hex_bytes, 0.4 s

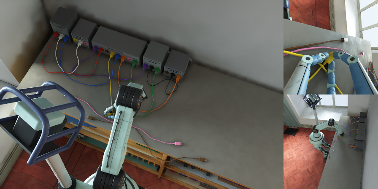R -190 1673 676, -72 68 -16, -52 -37 77, 17, tips 0 -15 147, 13 8 147, -15 11 148. Base. Camera 2512, 0 90 43, 100 0 0

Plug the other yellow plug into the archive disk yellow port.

800800800800800800EDB80091E7636C674B71F93275470B800800800
